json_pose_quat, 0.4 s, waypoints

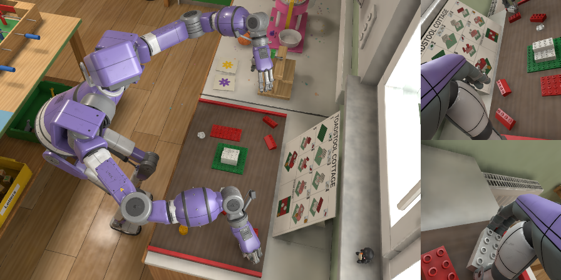R 690 -346 47, -1 0 -100, 69 -72 0, 57, tips 15 12 124, 24 84 125, 6 84 125, -10 41 62. L 599 278 220, 0 0 -100, -50 86 0, 96, tips 15 12 123, 21 -106 124, 4 -106 125, -13 -107 122. Base. Camera 664 -801 1290, -13 56 -81, 97 24 0
{"right": {"position": [0.690, -0.346, 0.047], "rotation": [0.001, 0.929, 0.371, -0.003], "gripper": 0.057, "thumb": [0.015, 0.012, 0.124], "index": [0.024, 0.084, 0.125], "middle": [0.006, 0.084, 0.125], "ring": [-0.010, 0.041, 0.062]}, "left": {"position": [0.599, 0.278, 0.220], "rotation": [0.001, 0.260, -0.966, -0.001], "gripper": 0.096, "thumb": [0.015, 0.012, 0.123], "index": [0.021, -0.106, 0.124], "middle": [0.004, -0.106, 0.125], "ring": [-0.013, -0.107, 0.122]}, "base": [0.000, 0.000, 0.000]}

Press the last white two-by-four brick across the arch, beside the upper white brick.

{"right": {"position": [0.665, -0.269, 0.086], "rotation": [0.002, 0.898, 0.439, -0.002], "gripper": 0.043, "thumb": [0.018, 0.052, 0.113], "index": [0.023, 0.062, 0.123], "middle": [0.006, 0.063, 0.120], "ring": [-0.010, 0.042, 0.058]}, "left": {"position": [0.599, 0.277, 0.220]}}
